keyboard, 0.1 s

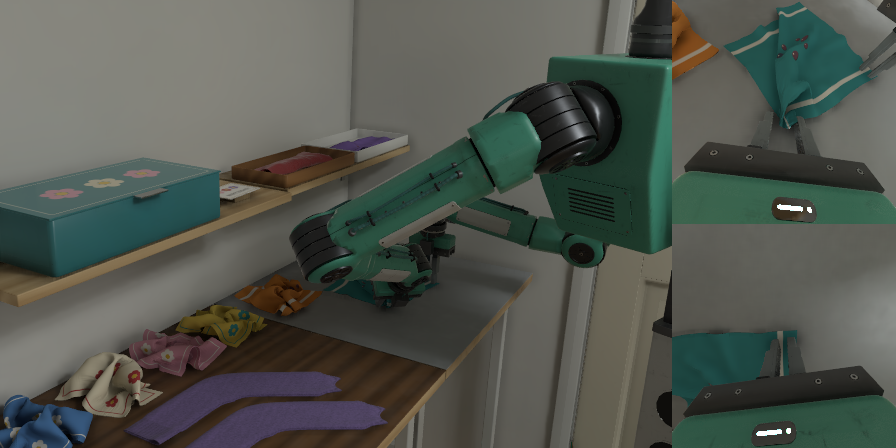R 262 672 1720, 1 100 0, 87 -1 -50, 11. L 140 668 1551, -16 70 69, 98 1 21, 32. Base. Camera 689, 1 30 96, 100 -3 0

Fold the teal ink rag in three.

R> a1 f1 L> r1 z12
